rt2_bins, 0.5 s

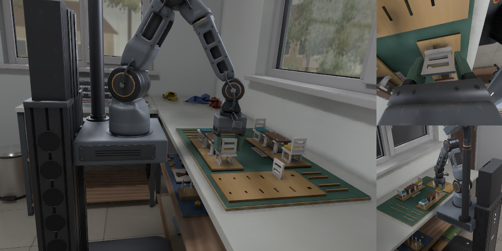R 374 -132 89, 0 -1 -100, -100 1 0, 61. Base. Camera 49 -905 372, 23 94 -26, 97 -22 6

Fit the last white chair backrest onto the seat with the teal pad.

0 135 123 173 128 128 141 77 128 128 128
